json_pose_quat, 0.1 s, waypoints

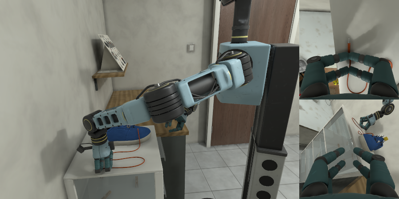R 356 -15 9, 36 88 -31, 63 2 78, 19, tips 19 -18 131, 19 18 131, -19 18 131, -19 -18 131. L 517 385 -3, -6 -3 -100, 44 -90 0, 0, tips 19 6 109, 19 -6 109, -19 -6 109, -19 5 109. Base. Camera 112 880 500, 36 -88 -33, -93 -36 -5
{"right": {"position": [0.356, -0.015, 0.009], "rotation": [0.064, -0.387, -0.712, -0.583], "gripper": 0.019, "thumb": [0.019, -0.018, 0.131], "index": [0.019, 0.018, 0.131], "middle": [-0.019, 0.018, 0.131], "ring": [-0.019, -0.018, 0.131]}, "left": {"position": [0.517, 0.385, -0.003], "rotation": [0.006, 0.973, 0.228, -0.032], "gripper": 0.000, "thumb": [0.019, 0.006, 0.109], "index": [0.019, -0.006, 0.109], "middle": [-0.019, -0.006, 0.109], "ring": [-0.019, 0.005, 0.109]}, "base": [0.000, 0.000, 0.000]}

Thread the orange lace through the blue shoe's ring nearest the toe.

{"right": {"position": [0.355, -0.015, 0.009], "rotation": [0.064, -0.388, -0.714, -0.579], "thumb": [0.019, -0.017, 0.131], "index": [0.019, 0.017, 0.132], "middle": [-0.019, 0.017, 0.132], "ring": [-0.019, -0.017, 0.132]}, "left": {"position": [0.517, 0.385, -0.002], "rotation": [0.007, 0.972, 0.233, -0.034], "thumb": [0.019, 0.002, 0.107], "index": [0.019, 0.000, 0.105], "middle": [-0.019, 0.000, 0.104], "ring": [-0.019, 0.000, 0.105]}}
